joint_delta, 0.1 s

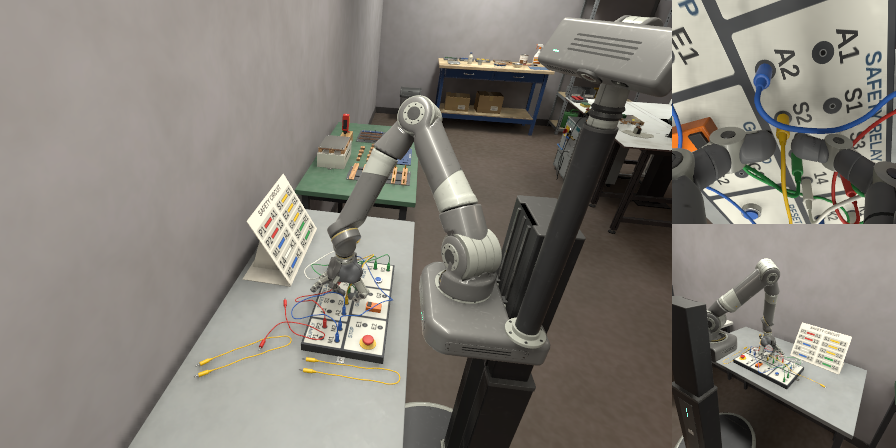R joints 63 42 43 135 -85 42 55, 384 -174 921, -5 -13 -99, 92 -39 0, 12, tips 0 -19 157, 30 116 164, 0 16 159, -30 118 162. Torso joints 874. Base. Camera 303 886 1844, 10 -85 -51, -99 -13 2

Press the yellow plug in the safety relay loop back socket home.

R537461540505568510449513t500494502i500509493m500507502r500506495 B500500500
